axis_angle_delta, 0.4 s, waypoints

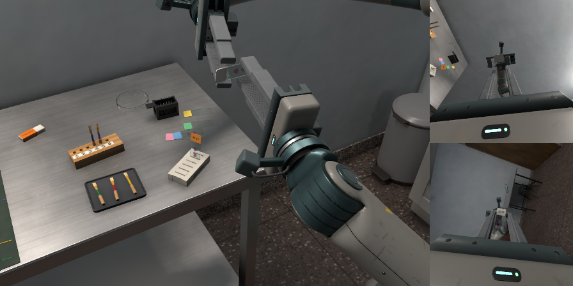R 592 -330 324, 33 94 -11, 7 -14 -99, 37. L 564 -307 320, -15 -98 12, -8 13 99, 25. Camera 889 207 678, -35 -69 -64, -88 47 -2

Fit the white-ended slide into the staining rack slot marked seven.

right position: -0.4 0.0 0.0; rotation: 0.09 -0.18 -0.98 5.6
left position: 0.1 0.0 0.0; rotation: -0.05 -0.05 1.00 0.1; gripper: 2.3
